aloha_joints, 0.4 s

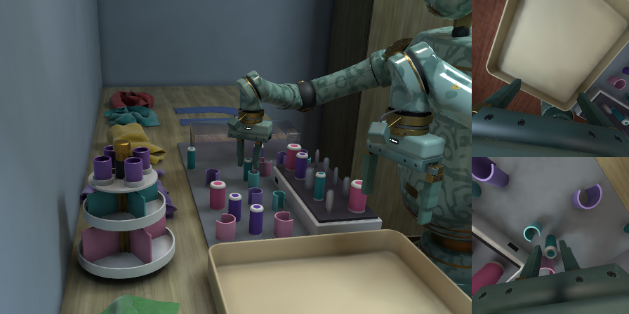R joints 69 30 -54 93 113 -136 38, 545 -186 844, 0 0 -100, 88 -48 0, 35. L joints 82 73 -51 120 152 -143 123, 415 364 994, 0 1 -100, 35 -94 -1, 110. Torso joints 241. Base. Camera 797 1010 1331, -17 -92 -36, -99 16 4
[1.438, 1.282, -0.882, 2.098, 2.646, -2.503, 2.144, 1.00, 1.208, 0.532, -0.938, 1.617, 1.968, -2.377, 0.672, 0.32, 0.241, 0.000, 0.000, 0.000]

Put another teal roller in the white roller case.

[1.437, 1.282, -0.882, 2.097, 2.646, -2.503, 2.144, 1.00, 1.207, 0.530, -0.938, 1.615, 1.964, -2.376, 0.669, 0.14, 0.241, 0.000, 0.000, 0.000]
